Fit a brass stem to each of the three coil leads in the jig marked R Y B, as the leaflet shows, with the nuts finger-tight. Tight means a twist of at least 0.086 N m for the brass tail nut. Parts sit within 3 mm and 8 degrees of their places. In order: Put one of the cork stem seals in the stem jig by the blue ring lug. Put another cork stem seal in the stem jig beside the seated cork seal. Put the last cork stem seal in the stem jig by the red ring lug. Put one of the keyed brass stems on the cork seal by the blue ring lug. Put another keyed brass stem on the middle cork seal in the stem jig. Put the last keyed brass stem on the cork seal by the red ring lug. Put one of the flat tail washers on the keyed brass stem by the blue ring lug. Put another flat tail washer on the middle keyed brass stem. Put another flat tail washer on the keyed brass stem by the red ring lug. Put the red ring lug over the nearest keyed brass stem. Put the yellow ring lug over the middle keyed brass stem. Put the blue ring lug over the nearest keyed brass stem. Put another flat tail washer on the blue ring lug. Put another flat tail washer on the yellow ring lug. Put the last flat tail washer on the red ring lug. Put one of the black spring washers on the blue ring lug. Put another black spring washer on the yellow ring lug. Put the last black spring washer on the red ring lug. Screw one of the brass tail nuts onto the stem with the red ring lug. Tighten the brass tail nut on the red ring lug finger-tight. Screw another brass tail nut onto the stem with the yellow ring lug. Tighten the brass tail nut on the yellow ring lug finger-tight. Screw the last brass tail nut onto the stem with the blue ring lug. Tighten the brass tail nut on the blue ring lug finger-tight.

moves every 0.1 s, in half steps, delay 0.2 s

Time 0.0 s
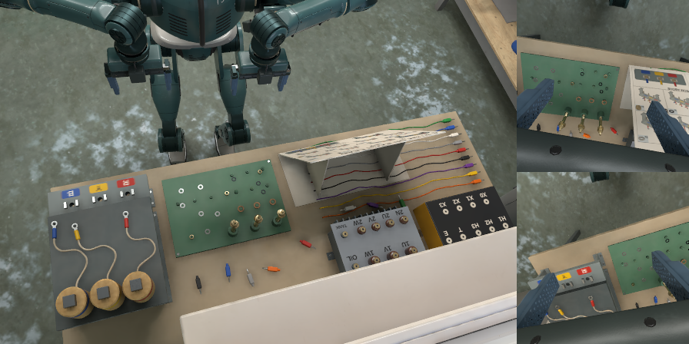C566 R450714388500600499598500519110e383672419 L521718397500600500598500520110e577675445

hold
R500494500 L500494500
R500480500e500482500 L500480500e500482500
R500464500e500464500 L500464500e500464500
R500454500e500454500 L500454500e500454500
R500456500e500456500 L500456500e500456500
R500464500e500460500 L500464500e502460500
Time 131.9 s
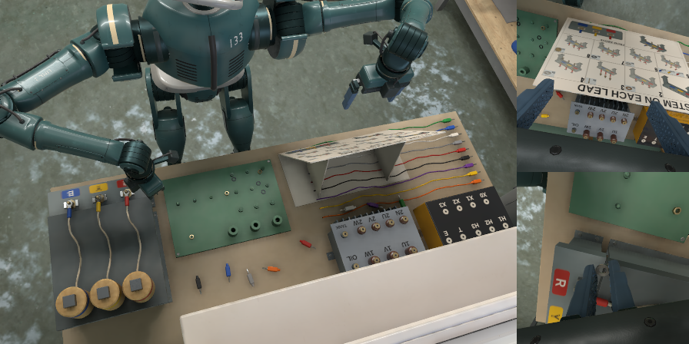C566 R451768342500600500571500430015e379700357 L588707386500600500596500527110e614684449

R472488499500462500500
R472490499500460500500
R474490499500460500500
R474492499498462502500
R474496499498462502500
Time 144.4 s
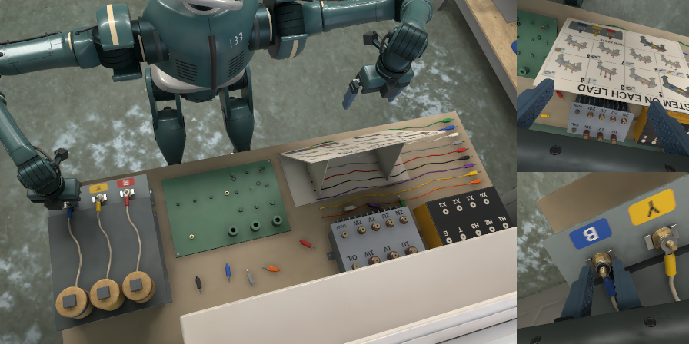C566 R399774332500600500600500510024e356710392 L588707386500600500596500527110e614684449

R502474500
R513466505500498500500
R533466511500496500500
R558474518500494500500
R581484526500492500500
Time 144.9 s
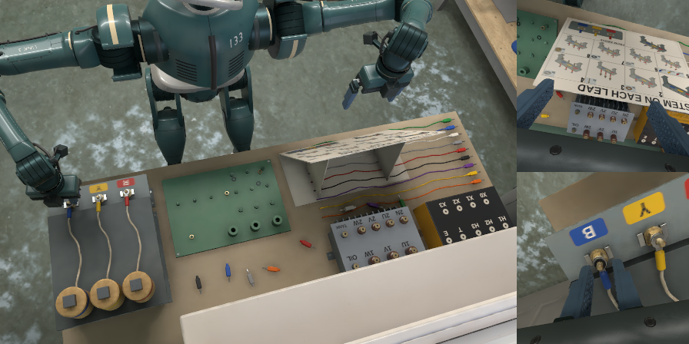C566 R401769333500600500599500510024e356709393 L588707386500600500596500527110e614684448

R594494531500492500500
R598500532500492500500e526476439 Le500500502
R600506532502492500500
R600508532500492500500
R600514534502490498500
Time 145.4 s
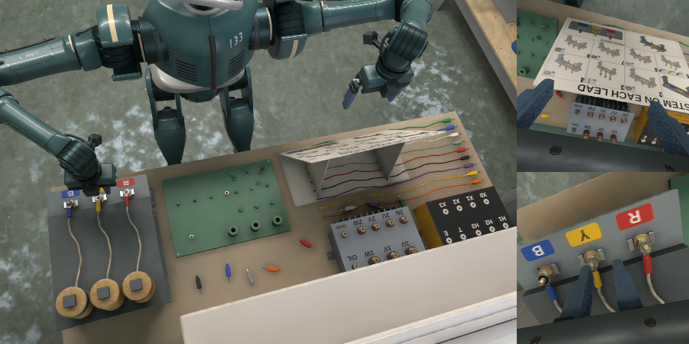C566 R424766340500600499598500517024e360706382 L588707386500600500596500527110e614684449

R598516532502490498500e562478421
R600518532500490498500
R600518530500492500500
R600522530500492500500
R598524530500492498500
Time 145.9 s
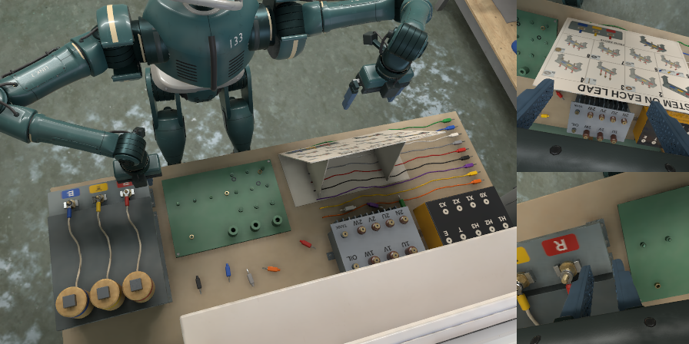C566 R451770348500600500597500526024e376700361 L588707386500600500596500527110e614684448

R598526530500490498500e600504439
R598528530500490498500e611506448
R595530528500492498500
R595532528502492498500
R595534528500492498500
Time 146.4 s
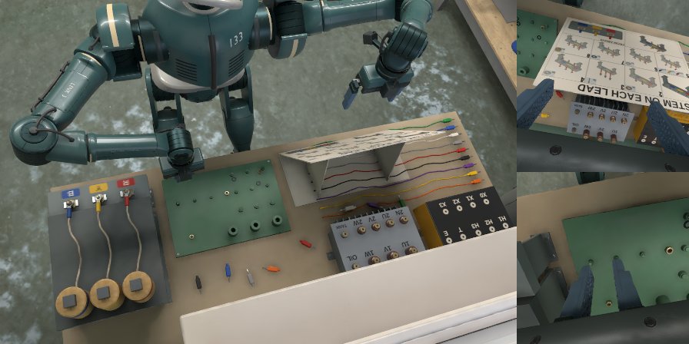C566 R477777356499600500594501534024e404700343 L588707386500600500596500527110e614684449

R593540529500492500500
R589544529500492500500
R585550527500492498500
R571554521500494498500
R552554515500494498500
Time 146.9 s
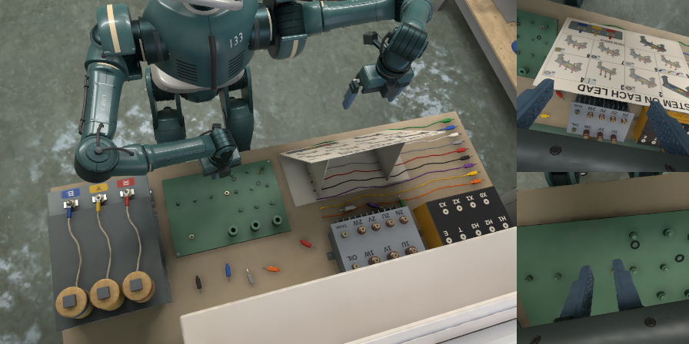C566 R501787364499600500592501540024e433708338 L588707386500600500596500527110e614684449

R531546509
R513536505
R504522500
R500510498
hold
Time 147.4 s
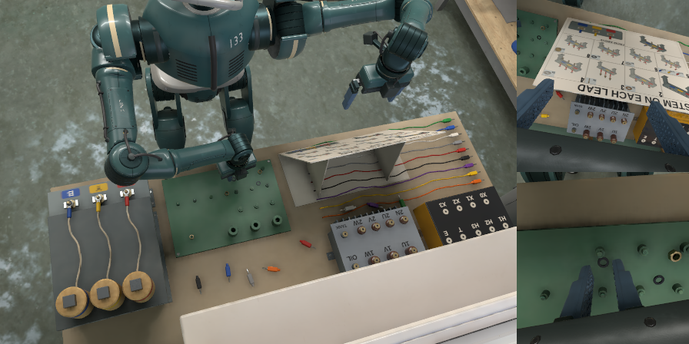C566 R511799367500600500590500543024e447717340 L588707386500600500596500527110e614684449

hold
R500508500
R500518500
R500520500
R500514500
R500510500
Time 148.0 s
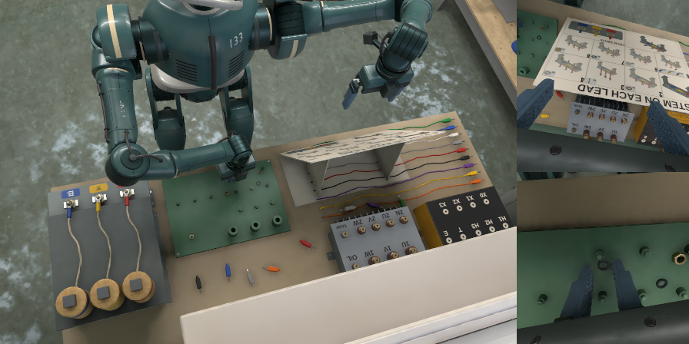C566 R511802367500600500590500543024e447719340 L588707386500600500596500527110e614684449

R500506500
hold
R500502500500500500487
hold
hold
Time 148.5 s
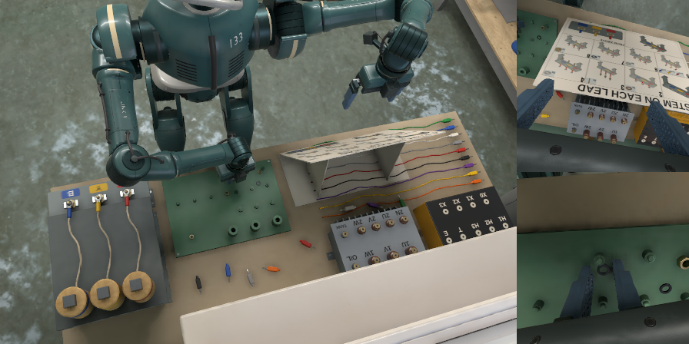C566 R511804367500600500590500543024e447720341 L588707386500600500596500527110e614684449

R502502502500500500496
hold
hold
R498494500
R494476499e491478495
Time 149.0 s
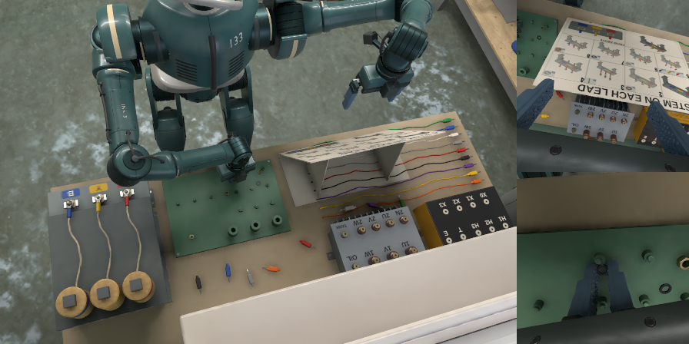C566 R511804367500600499590500543013e448720341 L588707386500600500596500527110e614684449

R479456492
R456444484
R433442477
R417444474
R409448471
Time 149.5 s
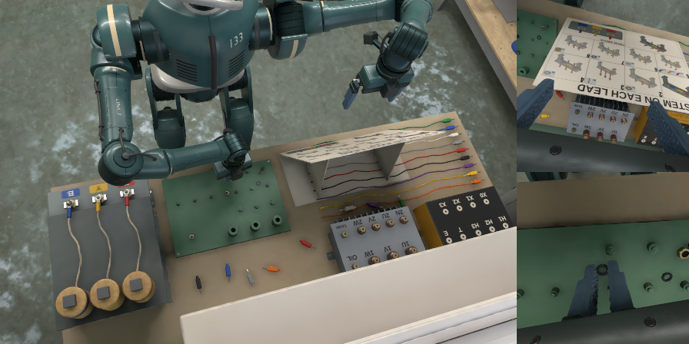C566 R505794365500600500590500543013e438712338 L588707386500600500596500527110e614684449

R407452471
R406456469
R406460469
R404462468e391470537
R402464468e390474547
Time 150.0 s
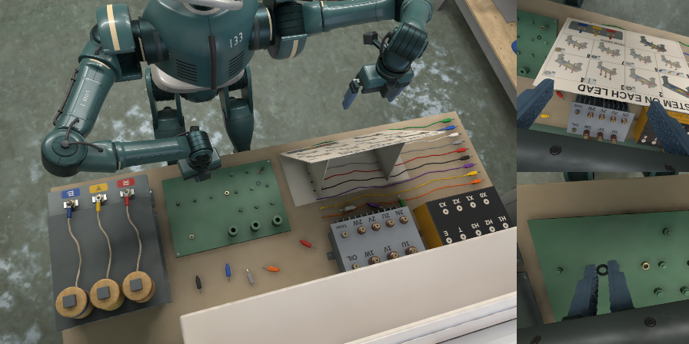C566 R483782358501600500590499543013e414704340 L588707386500600500596500527110e614684449

R402466468e393482557
R400468468
R400470468
R400472468
R400474466
